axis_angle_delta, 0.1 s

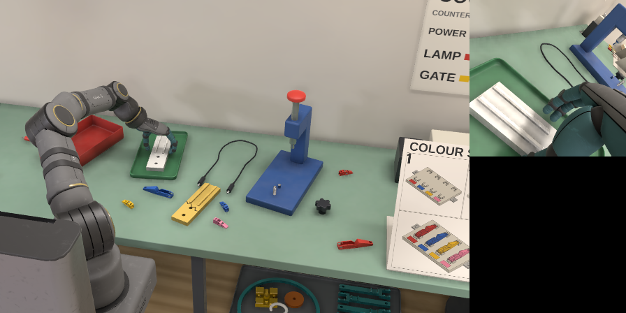R 606 25 28, 14 2 -99, 12 -99 0, 56, tips 13 5 105, 18 73 106, 3 73 106. Base. Camera -762 -463 1010, 80 16 -58, 20 -98 1

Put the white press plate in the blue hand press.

position: 0.0 0.0 -0.8; gripper: 4.7; thumb: 0.0 0.4 0.0; index: 0.0 -0.4 0.0; middle: 0.0 -0.4 0.0
base: 0.0 0.0 0.0
